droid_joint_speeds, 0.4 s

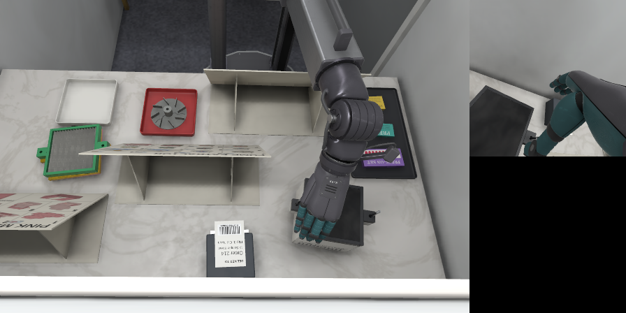R joints -5 96 253 -13 -64 27, 880 45 240, -3 4 -100, 94 -33 -4, 93, tips 16 -17 118, 21 109 116, 3 110 120, -12 111 117, -28 106 95. Torso joints 704. Base. Camera 1035 -163 902, -40 4 -92, 4 100 3

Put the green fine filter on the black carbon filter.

[0.32, 0.11, -0.027, 0.25, -0.04, -0.41, 0.00, -0.002, 0.003, 0.002, 0.000, 0.000, 0.000, 0.000, 0.000, 0.000, 0.000, 0.000, 0.000, 0.000, 0.000, 0.000, 0.000, 0.000, 0.000, 0.000]
